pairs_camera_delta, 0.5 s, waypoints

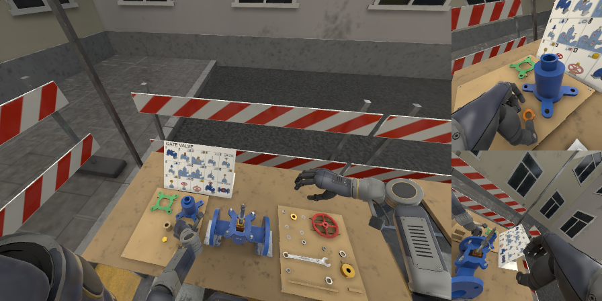R 271 142 592, -38 46 80, -75 -66 2, 40, tips 15 19 125, 21 74 126, 4 75 125, -12 75 122, -27 77 109. L -184 380 876, 19 35 92, 91 30 -30, 24, tips 16 -20 107, 17 -74 107, 6 -44 74, -10 -40 66, -21 -39 60. Base. Camera 1641, 0 -71 -70

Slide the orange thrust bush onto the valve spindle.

R: position x=+0 y=+0 z=+0 grip=-1 thumb thumb_x=+0 thumb_y=+0 thumb_z=+0 index index_x=+0 index_y=+0 index_z=+0 middle middle_x=+0 middle_y=+0 middle_z=+0 ring ring_x=+0 ring_y=+0 ring_z=+0 little little_x=+0 little_y=+0 little_z=+0 | L: position x=+1 y=+22 z=+23 rotation rx=+0.0 ry=+0.0 rz=+0.1 grip=-1 thumb thumb_x=+0 thumb_y=+0 thumb_z=+0 index index_x=+0 index_y=+0 index_z=+0 middle middle_x=+0 middle_y=+0 middle_z=+0 ring ring_x=+0 ring_y=+0 ring_z=+0 little little_x=+0 little_y=+0 little_z=-1 | base forward=+0 left=+0 turn_left=+0.0
